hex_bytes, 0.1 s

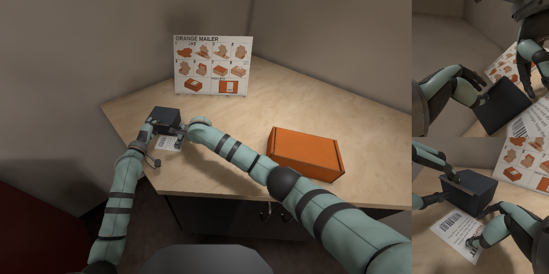R -125 517 450, -54 84 -5, 0 6 100, 76, tips 13 8 105, 18 71 105, 3 123 91. L -199 454 467, 17 50 85, -9 87 -49, 17, tips 11 -26 102, 20 -55 106, 2 -55 106. Base. Head 0 45. Camera 532, 0 74 67, 100 0 0

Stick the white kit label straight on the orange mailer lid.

8028108048008008000DC80080080080080080080080080076A80181C800800800C1E8067FE80D80080080080D8077FD800800800800800
